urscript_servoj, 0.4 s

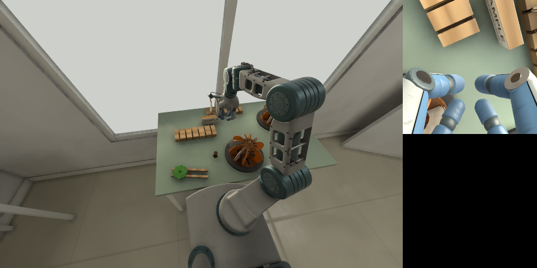R joints 70 -82 21 93 7 62 74, 532 -93 163, 8 -4 -100, 36 -93 7, 25, tips 0 -22 157, 22 0 157, 0 22 158, -22 0 157. Torso joints 580. Base. Camera 12 149 724, 59 -11 -80, -18 -98 0
servoj([1.2242, -1.4335, 0.3641, 1.6187, 0.1269, 1.0889, 1.2946])
rq_move(215)
set_thumb([0.000, -0.022, 0.157])
set_index([0.022, 0.000, 0.157])
set_middle([0.000, 0.022, 0.158])
set_ring([-0.022, 0.000, 0.157])
set_torso([0.580])
set_base([0.000, 0.000, 0.0000])

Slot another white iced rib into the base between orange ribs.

servoj([0.9738, -1.0800, 0.6394, 1.1946, 0.0553, 1.2047, 0.9432])
set_base([0.000, 0.000, -0.0001])
